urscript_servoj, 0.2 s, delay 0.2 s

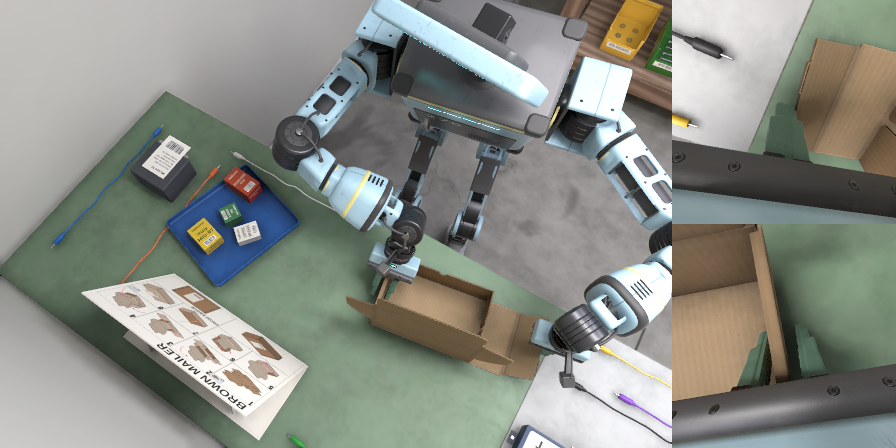R joints 125 16 -107 103 59 -79 90, 560 -42 26, 54 -8 -84, 2 -99 11, 25. L joints 113 54 -80 91 86 -95 37, 552 347 53, 1 1 -100, 2 -100 -1, 0. Torso joints 383. Base. Camera 908 50 1232, -36 -20 -91, -40 92 -5
servoj([2.1809, 0.2878, -1.8611, 1.7983, 1.0253, -1.3717, 1.5762]) # right
rq_move(196) # right
servoj([1.9643, 0.9356, -1.3967, 1.5810, 1.4959, -1.6616, 0.6527]) # left
rq_move(255) # left
set_torso([0.383])
set_base([0.000, 0.000, 0.0000])

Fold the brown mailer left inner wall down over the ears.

servoj([2.1680, 0.2809, -1.8814, 1.7932, 0.9889, -1.3656, 1.5935]) # right
servoj([1.9934, 0.8641, -1.3743, 1.5978, 1.5155, -1.7110, 0.7386]) # left
set_base([0.000, 0.000, -0.0001])
